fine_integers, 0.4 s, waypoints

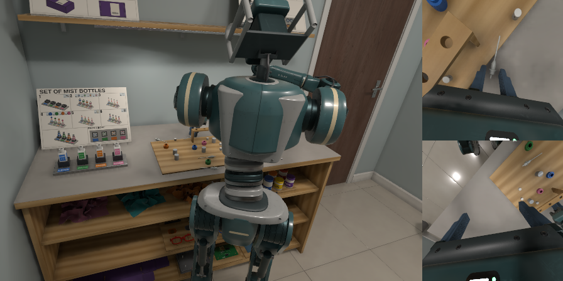R 416 3 257, 0 0 -100, 0 100 0, 110. L 566 317 22, -27 17 -95, 54 84 -1, 29. Base. Camera -767 36 663, 89 11 -44, 17 -98 8
41602,287,25656,3,31410,4,11000,56603,31709,2175,-8023,-27166,-1210,2877,0,0,0

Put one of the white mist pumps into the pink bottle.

41648,302,25614,2,31416,0,11000,56414,31828,1475,-8023,-27166,-1210,1377,-25,-4,1
